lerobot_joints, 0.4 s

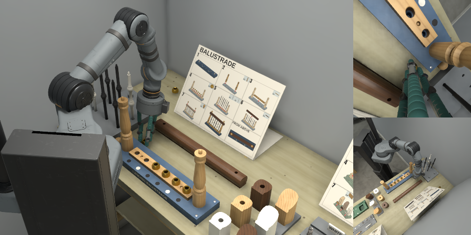R joints -21 55 59 107 -4 29 86, 457 -104 883, -15 13 -98, -75 64 19, 28. Torso joints 894. Base. Camera -885 -385 2083, 78 9 -63, 11 -99 -1
{"j1.pos": -21.2, "j2.pos": 55.2, "j3.pos": 58.7, "j4.pos": 107.2, "j5.pos": -4.4, "j6.pos": 29.1, "j7.pos": 86.2, "grip.pos": 22, "t1.pos": 893.8, "forward.pos": 0.0, "left.pos": 0.0, "turn_left.pos": 0.0}

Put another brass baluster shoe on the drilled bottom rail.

{"j1.pos": -21.3, "j2.pos": 55.3, "j3.pos": 57.4, "j4.pos": 108.0, "j5.pos": -4.6, "j6.pos": 29.7, "j7.pos": 86.0, "grip.pos": 17, "t1.pos": 893.7, "forward.pos": 0.0, "left.pos": 0.1, "turn_left.pos": 0.0}
